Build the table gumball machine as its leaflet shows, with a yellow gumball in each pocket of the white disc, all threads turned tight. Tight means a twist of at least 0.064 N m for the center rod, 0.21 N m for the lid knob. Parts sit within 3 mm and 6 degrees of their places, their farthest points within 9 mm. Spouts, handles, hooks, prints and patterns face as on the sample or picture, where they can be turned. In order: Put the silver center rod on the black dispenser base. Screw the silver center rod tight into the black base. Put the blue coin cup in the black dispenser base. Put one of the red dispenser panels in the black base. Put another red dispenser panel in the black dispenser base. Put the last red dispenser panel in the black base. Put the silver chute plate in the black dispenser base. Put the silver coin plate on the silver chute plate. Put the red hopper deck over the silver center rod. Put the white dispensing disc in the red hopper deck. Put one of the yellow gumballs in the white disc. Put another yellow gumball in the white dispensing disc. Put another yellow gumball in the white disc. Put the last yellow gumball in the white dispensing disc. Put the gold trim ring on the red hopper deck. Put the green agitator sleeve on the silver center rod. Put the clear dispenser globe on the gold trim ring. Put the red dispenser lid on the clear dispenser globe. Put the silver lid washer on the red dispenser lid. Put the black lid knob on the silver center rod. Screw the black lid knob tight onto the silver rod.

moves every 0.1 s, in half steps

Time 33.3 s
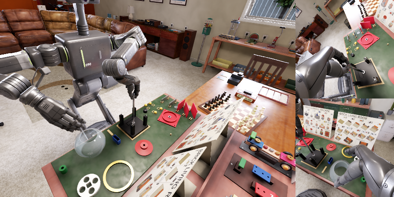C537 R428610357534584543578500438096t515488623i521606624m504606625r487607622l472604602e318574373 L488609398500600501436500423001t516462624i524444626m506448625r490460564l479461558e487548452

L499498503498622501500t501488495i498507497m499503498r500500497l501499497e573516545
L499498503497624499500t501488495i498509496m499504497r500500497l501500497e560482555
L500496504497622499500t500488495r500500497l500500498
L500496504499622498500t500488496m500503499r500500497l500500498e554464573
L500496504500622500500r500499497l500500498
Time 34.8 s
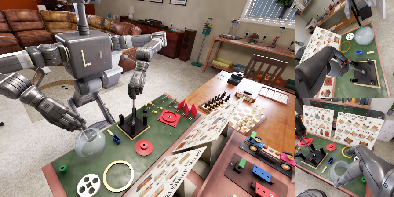C537 R429609357534584542578500438096t515488623i521606624m504606625r487607622l472604602e318574373 L488609398500600500530500595000t515461624i524446625m505448624r490458556l478459551e523558494

L498498501500594500500t501486495i498508497m500504498e497556462
L498498501500600500500
L498498501500608500500e473538427
L498498501500618500500
L496498502500624500500
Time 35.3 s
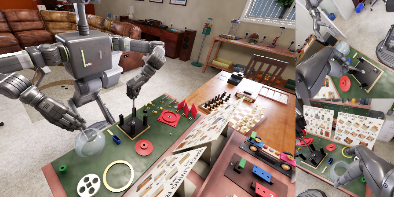C537 R429609357534584542578500438096t515488623i521606624m504606625r487607622l472604602e318574373 L489609398500600499595500530000t515461624i524446625m505449624r490457556l478459551e519569481

L496498502502626499500e422502383
L496498502502626499500t500486495m500502499
L494498502501620497500e403474398
L495496504501582497500
L495496504503540497500
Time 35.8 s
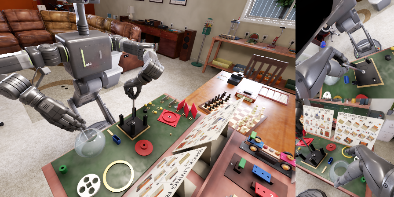C537 R429609357534584543578500438096t515488623i521606624m504606625r487607622l472604602e318574373 L488609397499600499586500449000t515461624i524446625m505449624r490457556l478459551e501567457

hold
hold
hold
L499498503500500500500
hold
hold
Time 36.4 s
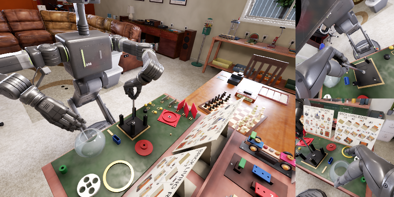C537 R429610357534584542578500438096t515488623i521606624m504606625r487607622l472604602e318574373 L489609397498600499583501445000t515461624i524446625m505449624r490457556l478459551e499567455

hold
L497496503501498497500t499491497i499505498m500501500
L496496506500494496500t500498499i500501499m500501500
L496496506501484497500t500501500i500499500m500499500e513486510
L498496505501468497500t500501500i500498500m500498500
